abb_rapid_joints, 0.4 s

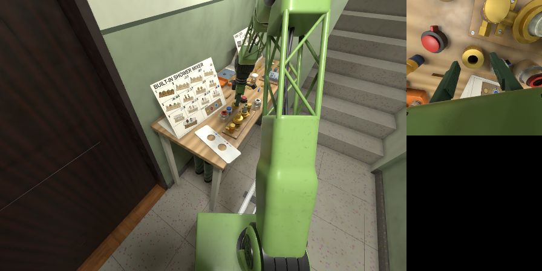R joints -1 37 106 0 37 -85, 826 8 44, 0 0 -100, -100 8 0, 64. Torso joints 573. Camera 18 197 641, 66 2 -75, 3 -100 0
MoveAbsJ [-0.6,37.0,106.2,0.0,36.7,-84.7], vmax, fine, tool0;
g_MoveTo 64.1;
Set_torso [572.6];

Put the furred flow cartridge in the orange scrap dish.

MoveAbsJ [1.2,28.2,112.8,-0.1,39.0,-63.9], vmax, fine, tool0;
